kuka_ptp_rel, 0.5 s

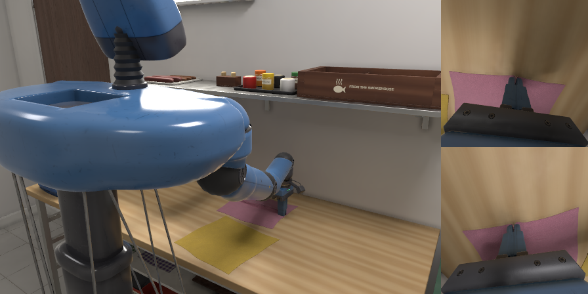R joints -13 56 35 0 -91 -74, 705 -73 14, 0 0 -100, -100 5 0, 2. L joints -5 54 40 0 -94 -89, 712 165 14, 0 1 -100, 100 -7 0, 4. Torso joints 591. Base. Camera -518 -654 724, 77 56 -30, 58 -81 -2

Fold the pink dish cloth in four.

R: PTP_REL {A1 -0.06, A2 -0.27, A3 1.20, A4 -0.01, A5 -0.89, A6 0.06}
R: GRIP(1.4)
L: PTP_REL {A1 -0.02, A2 -0.47, A3 1.61, A4 -0.05, A5 -0.83, A6 0.02}
L: GRIP(0.9)
